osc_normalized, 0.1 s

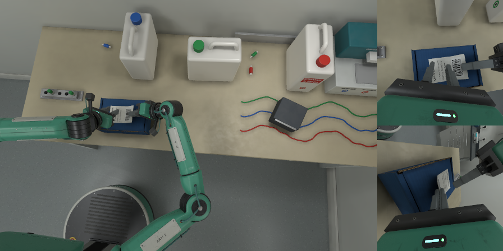R 665 -228 925, -6 86 -51, -3 51 86, 0. L 663 -146 949, 52 -14 -84, -21 -98 3, 30. Base. Camera 454 -518 1883, 20 4 -98, 13 -99 -2

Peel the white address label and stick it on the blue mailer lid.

[0.000, 0.000, 0.000, 0.000, 0.000, 0.000, 1.00, 0.003, -0.023, -0.021, -0.007, 0.001, 0.001, 0.46, 0.000, 0.000, 0.000]
